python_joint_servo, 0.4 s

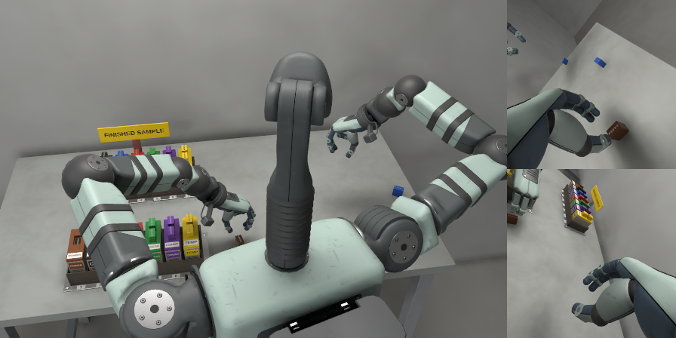R joints 154 79 44 109 64 -16 -86, 453 -363 1068, 0 2 -100, 86 51 1, 29, tips 12 19 104, 20 60 105, 5 60 105, -9 34 55. L joints 108 13 56 97 20 -17 -89, 437 -69 925, 0 0 -100, 6 100 0, 29, tips 12 -18 105, 19 -60 105, 5 -60 105, -9 -34 55. Torso joints 755. Base. Camera -406 248 1873, 70 -30 -64, -40 -92 0
right.servo_j([2.685, 1.387, 0.764, 1.902, 1.126, -0.285, -1.507])
right.gripper.move(0.029)
right.move_thumb(0.012, 0.019, 0.104)
right.move_index(0.020, 0.060, 0.105)
right.move_middle(0.005, 0.060, 0.105)
right.move_ring(-0.009, 0.034, 0.055)
left.servo_j([1.891, 0.218, 0.974, 1.696, 0.342, -0.298, -1.559])
left.gripper.move(0.029)
left.move_thumb(0.012, -0.018, 0.105)
left.move_index(0.019, -0.060, 0.105)
left.move_middle(0.005, -0.060, 0.105)
left.move_ring(-0.009, -0.034, 0.055)
torso.move(0.755)
base.move(0.000, 0.000, 0.000)

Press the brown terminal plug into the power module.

right.servo_j([2.691, 1.419, 0.791, 1.851, 1.188, -0.281, -1.568])
right.move_thumb(0.012, 0.018, 0.104)
left.servo_j([1.842, 0.186, 0.953, 1.658, 0.323, -0.278, -1.589])
left.move_thumb(0.012, -0.018, 0.104)
left.move_index(0.020, -0.060, 0.105)
left.move_middle(0.005, -0.060, 0.106)
left.move_ring(-0.009, -0.034, 0.056)
